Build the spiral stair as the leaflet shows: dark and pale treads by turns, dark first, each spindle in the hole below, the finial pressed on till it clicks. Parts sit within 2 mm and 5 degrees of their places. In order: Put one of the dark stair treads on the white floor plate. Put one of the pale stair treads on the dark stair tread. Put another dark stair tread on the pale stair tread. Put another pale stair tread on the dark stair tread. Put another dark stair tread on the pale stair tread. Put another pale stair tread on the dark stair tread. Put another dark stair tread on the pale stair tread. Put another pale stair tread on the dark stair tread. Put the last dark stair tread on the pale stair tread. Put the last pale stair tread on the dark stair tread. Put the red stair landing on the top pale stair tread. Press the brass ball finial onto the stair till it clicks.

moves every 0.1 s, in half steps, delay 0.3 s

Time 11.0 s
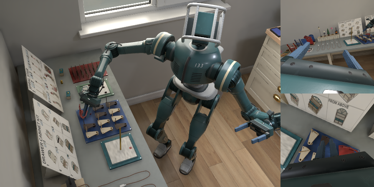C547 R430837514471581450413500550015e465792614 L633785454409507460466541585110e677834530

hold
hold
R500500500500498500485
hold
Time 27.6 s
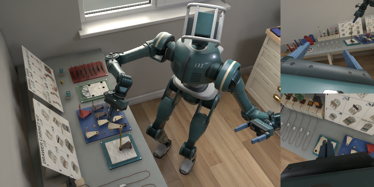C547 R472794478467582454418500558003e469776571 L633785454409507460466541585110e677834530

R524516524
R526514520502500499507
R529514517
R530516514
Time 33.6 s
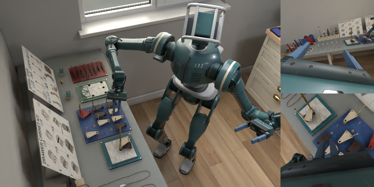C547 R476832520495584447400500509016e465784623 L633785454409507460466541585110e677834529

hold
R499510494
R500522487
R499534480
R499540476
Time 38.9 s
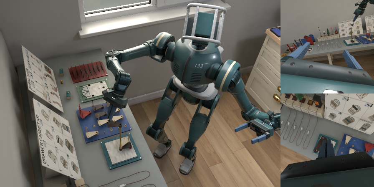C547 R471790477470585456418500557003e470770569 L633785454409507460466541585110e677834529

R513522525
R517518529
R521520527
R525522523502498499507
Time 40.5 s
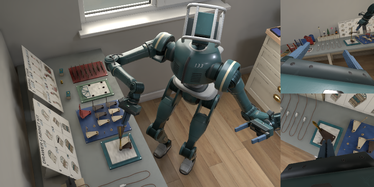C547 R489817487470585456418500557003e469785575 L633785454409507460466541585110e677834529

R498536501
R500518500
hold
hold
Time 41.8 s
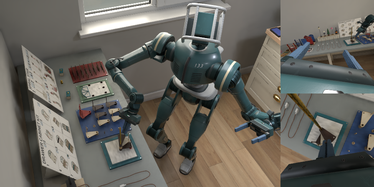C547 R489833486471586458417500556003e470791576 L633785454409507460466541585110e677834529

R500502500
hold
hold
R500502500500500500513
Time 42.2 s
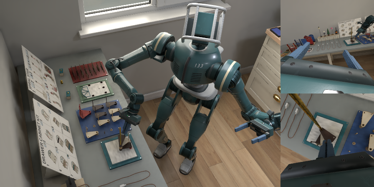C547 R489833486471585456417500556003e470792577 L633785454409507460466541585110e677834529

hold
hold
hold
R502492504
R506480511
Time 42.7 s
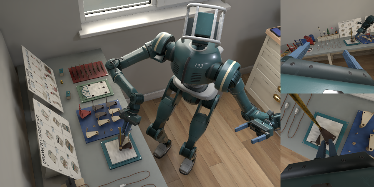C547 R489834486471585456417500556016e470792577 L633785454409507460466541585110e677834529

R513460520e489476510
R523438531500496500500
R505436536498490501500
R462456536498488501500
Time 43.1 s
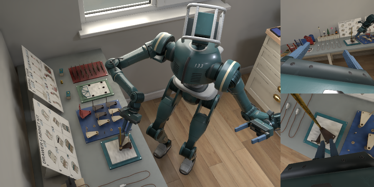C547 R490829489471585456417500556016e469789578 L633785454409507460466541585110e677834529

R425480530498486501500
R406498524498486501500
R400506520496486502500
R397508520496486502500
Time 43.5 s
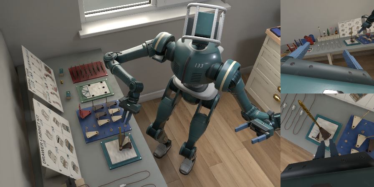C547 R484820496474584452413500549016e464784588 L633785454409507460466541585110e677834529

R398508521496486502500
R398508521496486502500
R400508520498486501500
R402512520498488501500
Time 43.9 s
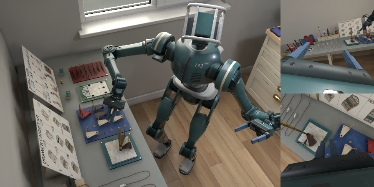C547 R460821501479582448408500538016e462783602 L633785454409507460466541585110e677834529

R411524515496488502500
R426540509496488502500
R450546504498490501500
R478542496
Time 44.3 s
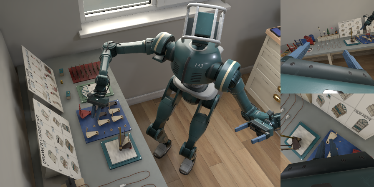C547 R443824504483581445405501530016e462783609 L633785454409507460466541585110e677834529

R495530496499498503500e500502496
hold
hold
hold
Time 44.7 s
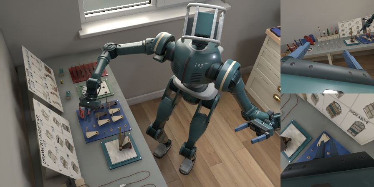C547 R436833504485581443403500526016e463786608 L633785454409507460466541585110e677834529

hold
R498510492
R496522484
R495534478
R493536474
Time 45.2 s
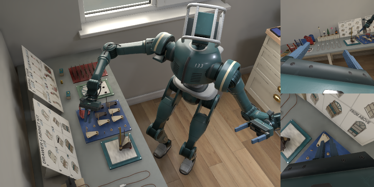C547 R436833503484581443403499526016e463786608 L633785454409507460466541585110e677834529

R494532476
R497526481
R497514490
hold
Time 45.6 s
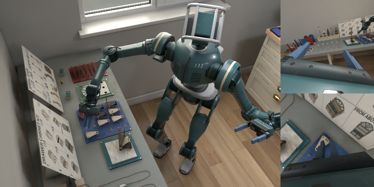C547 R434841498485581443403500526016e464789602 L633785454409507460466541585110e677834529

hold
R500500500500500500484
hold
hold
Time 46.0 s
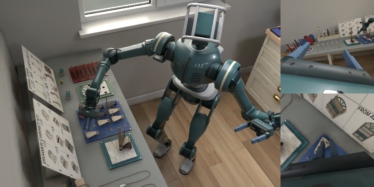C547 R434842497485581443403500526015e464790600 L633785454409507460466541585110e677834529

hold
hold
hold
hold
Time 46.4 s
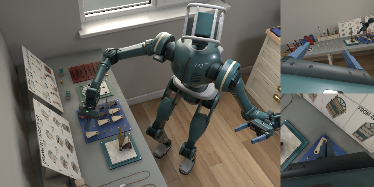C547 R434842497485581443403500526003e464790600 L633785454409507460466541585110e677834529

hold
R500498500
R500488500
R500474500
R500454500
R500436500
R499414498499506498500
R504400495501510497500
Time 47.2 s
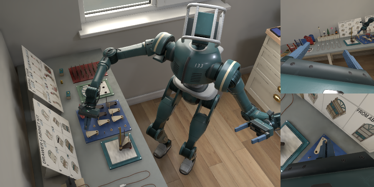C547 R434837497484581443403500526003e463788601 L633785454409507460466541585110e677834529

R521394489502514499500
R541402479501518502500
R555408471500520500500
R563414469500520500500
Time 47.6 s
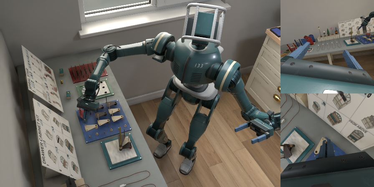C547 R436817496482581444405500532003e462781600 L633785454409507460466541585110e677834529

R565416469500520500500
R567420468500520500500
R572430465500518500500
R574444464500518500500e517462442
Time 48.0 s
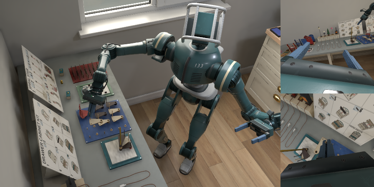C547 R447800491474581447410500544003e463774591 L633785454409507460466541585110e677834529

R561466470500512500500
R543486480500506500500
R520500490
R505502497
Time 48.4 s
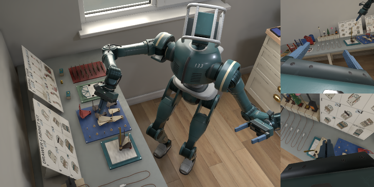C547 R462787484467580451417500556003e466767579 L633785454409507460466541585110e677835529

hold
hold
R509500491500500500507
R515502481
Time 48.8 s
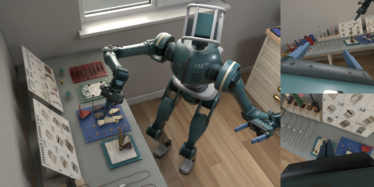C547 R466786482466581451418500557003e466767577 L633785454409507460466541585110e677834529

R518502475
R516502478500500500507
R513504482
R509508486
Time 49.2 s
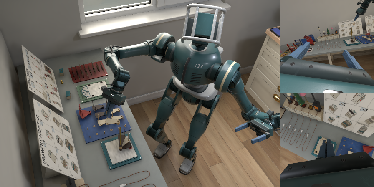C547 R469786478466581451418500557003e468767574 L633785454409507460466541585110e677834529

R505514493
R502518499
R501524502
R499530503
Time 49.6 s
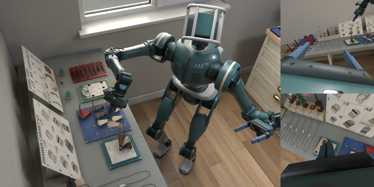C547 R471788476466581451418500557003e469767571 L633785454409507460466541585110e677834529

R504530512
R510524524
R513520529
R515520528
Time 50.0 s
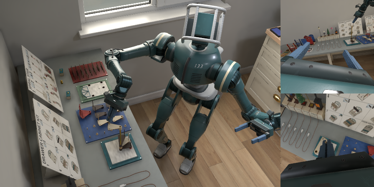C547 R471794477466581451418500557003e468770573 L633785454409507460466541585110e677834529

R519522524
R523524522
R525530518500500500507
R526534516
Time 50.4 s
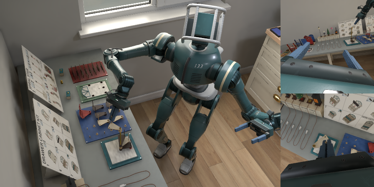C547 R474798483466580451418500557003e466772577 L633785454409507460466541585110e677834529

R527540513
R528548510
R518562504
R505572502
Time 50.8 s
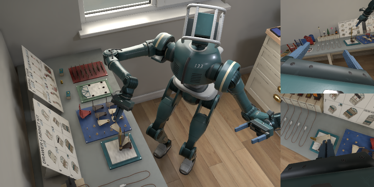C547 R479805486466580451418500557003e466776579 L633785454409507460466541585110e677834529

R500570500
R500558500
R500546500
R500532500
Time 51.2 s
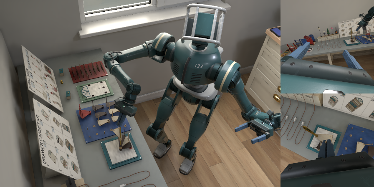C547 R482819487466580451418500557003e466782580 L633785454409507460466541585110e677834529

R500516500
hold
R500502500
hold
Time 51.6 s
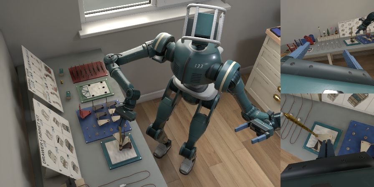C547 R482826487466580451418500557003e466786581 L633785454409507460466541585110e677834529

hold
hold
R500500500502500499500
R499500498504498498500
R499502498504498498500
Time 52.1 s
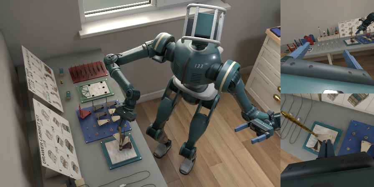C547 R482827487466581451418500557003e466786581 L633785454409507460466541585110e677834529

R500506500
R501508502497500499500
hold
R498502501497500499500
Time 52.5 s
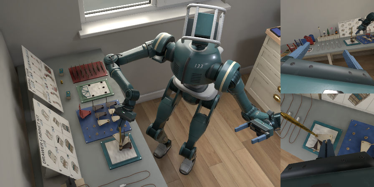C547 R482827487468582452417500556003e467786580 L633785454409507460466541585110e677834529

hold
hold
hold
R500502500500500500512
